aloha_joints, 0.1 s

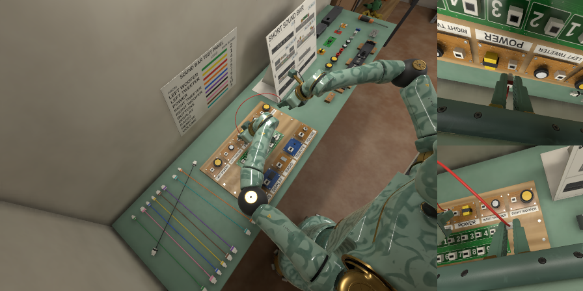R joints 123 40 -104 99 101 -78 76, 648 -175 172, 51 8 -86, 16 -99 0, 11. L joints 96 6 -82 68 81 -100 103, 691 24 74, 50 9 -86, -17 99 0, 11. Torso joints 195. Base. Camera 357 392 869, 40 -28 -87, -66 -75 -6
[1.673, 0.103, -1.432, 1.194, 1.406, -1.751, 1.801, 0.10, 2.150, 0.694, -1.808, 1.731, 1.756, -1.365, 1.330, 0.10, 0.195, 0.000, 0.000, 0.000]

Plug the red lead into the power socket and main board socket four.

[1.663, 0.104, -1.436, 1.196, 1.392, -1.740, 1.799, 0.00, 2.150, 0.694, -1.808, 1.731, 1.756, -1.365, 1.330, 0.00, 0.195, 0.000, 0.000, 0.000]
